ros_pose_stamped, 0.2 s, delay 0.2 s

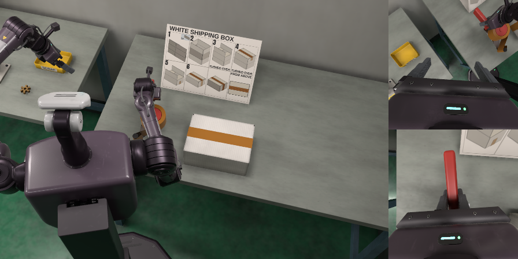R 591 -236 80, 39 -11 -91, -23 -97 2, 22. L 633 81 330, 20 -41 -89, -90 -44 0, 110. Base. Camera -593 -189 1639, 53 -11 -84, -17 -99 3
right_pose: {position: {x: 0.5908, y: -0.2357, z: 0.0797}, orientation: {x: 0.972, y: -0.112, z: 0.205, w: 0.033}}
right_gripper: {position: 0.0218}
left_pose: {position: {x: 0.6325, y: 0.0814, z: 0.3298}, orientation: {x: 0.825, y: -0.514, z: 0.198, w: 0.125}}
left_gripper: {position: 0.1096}
base: {forward: 0.0000, left: 0.0000, turn_left: 0.000}

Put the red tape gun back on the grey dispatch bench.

right_pose: {position: {x: 0.5939, y: -0.2360, z: 0.0288}, orientation: {x: 0.976, y: -0.141, z: 0.161, w: 0.028}}
right_gripper: {position: 0.0001}
left_pose: {position: {x: 0.6310, y: 0.0805, z: 0.3308}, orientation: {x: 0.825, y: -0.515, z: 0.198, w: 0.124}}
